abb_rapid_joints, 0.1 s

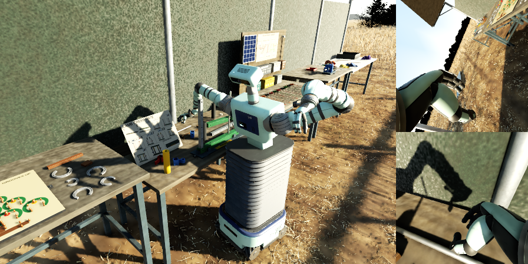R joints -18 107 -77 79 -54 -67 -67, 153 -766 65, 64 12 -76, 20 -98 1, 15, tips 14 20 91, 14 59 91, 5 37 62. L joints 86 147 -46 119 119 -66 34, 376 499 494, 30 36 -88, -93 -8 -35, 49, tips 9 -9 104, 17 -70 105, 3 -70 106. Torso joints 153. Base. Camera 1201 967 883, -53 -74 -41, -81 59 -2
T_ROB_R: MoveAbsJ [-17.9,106.8,-76.6,79.3,-54.3,-67.2,-66.7], vmax, fine, tool0;
T_ROB_R: g_MoveTo 14.7;
T_ROB_R: Set_thumb [14.2,20.5,90.7];
T_ROB_R: Set_index [14.1,58.7,91.4];
T_ROB_R: Set_middle [5.4,36.8,62.2];
T_ROB_L: MoveAbsJ [86.4,146.7,-46.1,119.3,118.6,-66.5,33.5], vmax, fine, tool0;
T_ROB_L: g_MoveTo 48.5;
T_ROB_L: Set_thumb [8.6,-8.8,103.7];
T_ROB_L: Set_index [17.5,-69.9,105.5];
T_ROB_L: Set_middle [3.2,-70.1,105.7];
Set_torso [153.1];
Set_base [0.0,0.0,0.0];

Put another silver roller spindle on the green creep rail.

T_ROB_R: MoveAbsJ [-16.0,111.5,-75.2,84.0,-56.2,-60.5,-72.2], vmax, fine, tool0;
T_ROB_R: Set_thumb [14.2,20.4,90.7];
T_ROB_R: Set_index [14.1,58.9,91.5];
T_ROB_R: Set_middle [5.4,37.0,62.2];
T_ROB_L: MoveAbsJ [86.5,146.8,-46.1,119.3,118.8,-66.6,33.5], vmax, fine, tool0;
T_ROB_L: Set_thumb [8.8,-8.4,103.6];
T_ROB_L: Set_index [17.6,-70.4,106.0];
T_ROB_L: Set_middle [3.3,-71.0,106.1];
Set_base [0.0,0.1,0.0];
